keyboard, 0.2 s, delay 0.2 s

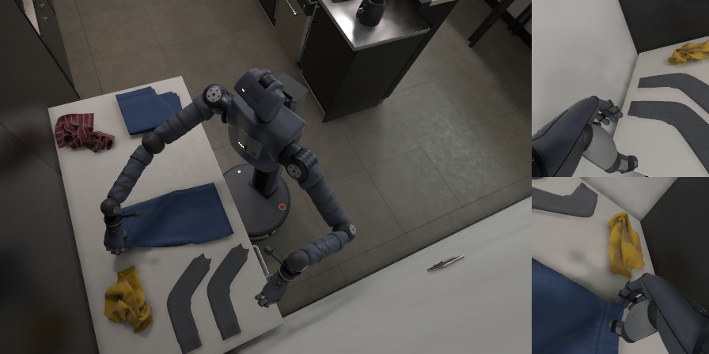R -464 1441 305, 0 100 0, 3 0 -100, 26, tips 15 27 125, 21 67 125, 4 67 126, -12 68 122, -27 70 109. L 134 1249 112, -16 98 6, 49 3 87, 69, tips 15 -5 125, 22 -88 125, 4 -89 125, -12 -90 122, -27 -88 110. Base. Camera 2252, 10 90 42, 99 -11 0

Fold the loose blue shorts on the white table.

R> d1 r7 s2 e1 z12 thumb 0 -3 0 index 0 3 0 middle 0 3 0 ring 0 3 0 little 0 3 0
